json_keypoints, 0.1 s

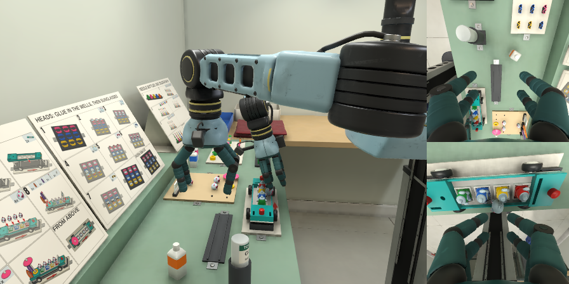R 305 -34 93, -31 1 -95, -4 -100 0, 30, tips 19 -23 131, 19 23 131, -19 24 131, -19 -24 131. L 453 259 202, 0 0 -100, 100 2 0, 69, tips 19 43 131, 19 -43 131, -19 -43 131, -19 43 131. Base. Camera 345 814 450, 16 -95 -28, -99 -16 -1
{"right": {"points": [342.3, -34.9, 206.5, 305.8, -8.7, 92.4, 303.8, -58.8, 92.6], "thumb": [18.8, -23.3, 131.1], "index": [18.6, 23.0, 131.0], "middle": [-18.6, 23.6, 131.0], "ring": [-18.6, -23.6, 130.8]}, "left": {"points": [452.9, 259.1, 321.6, 497.5, 259.6, 201.6, 408.1, 257.9, 201.6], "thumb": [18.6, 43.0, 130.8], "index": [18.6, -42.6, 130.9], "middle": [-18.6, -42.8, 130.8], "ring": [-18.6, 42.9, 131.0]}, "base": [0.0, 0.0, 0.000]}

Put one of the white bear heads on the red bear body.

{"right": {"points": [342.7, -34.7, 191.3, 306.2, -8.1, 77.3, 304.2, -58.7, 77.4], "thumb": [18.8, -23.6, 131.2], "index": [18.6, 23.4, 131.1], "middle": [-18.6, 23.2, 131.3], "ring": [-18.6, -23.9, 130.9]}, "left": {"points": [453.0, 258.8, 321.5, 497.6, 259.5, 201.5, 408.2, 257.8, 201.6], "index": [18.6, -42.4, 130.9], "middle": [-18.6, -43.0, 130.7], "ring": [-18.6, 43.2, 131.0]}, "base": [0.0, 0.1, 0.000]}
